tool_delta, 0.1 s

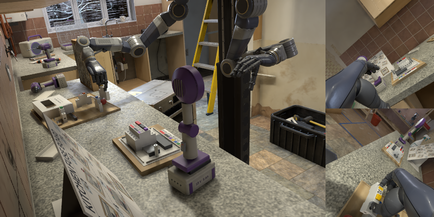R -340 369 1287, 0 100 0, 63 0 -78, 24, tips 15 19 124, 14 72 125, 7 45 63, -10 42 56, -22 42 51. L 273 311 981, -56 77 -31, 67 64 37, 96, tips 15 12 123, 21 -106 124, 4 -106 125, -13 -107 122, -28 -104 102. Base. Camera 1402, -4 37 93, 99 10 0

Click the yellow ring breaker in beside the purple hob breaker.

R499505459500500503485t502532491i505470490m500500500r500499501l500500500 L500500500 B500500500
